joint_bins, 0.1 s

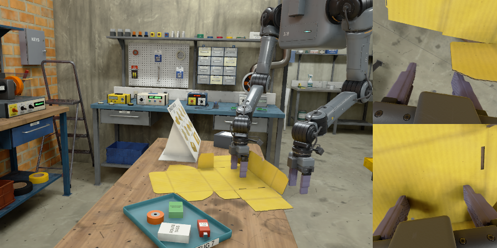R joints 10 -4 -42 58 -9 -68 60, 359 16 15, 0 0 -100, -17 -99 0, 94. L joints -21 -6 11 94 3 -72 -25, 273 292 40, 0 -1 -100, -16 -99 1, 62. Torso joints 713. Base. Camera 1067 1103 482, -37 -91 -20, -93 38 3

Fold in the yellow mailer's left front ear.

128 128 128 128 128 128 128 255 128 128 128 128 128 128 128 169 128 128 128 128
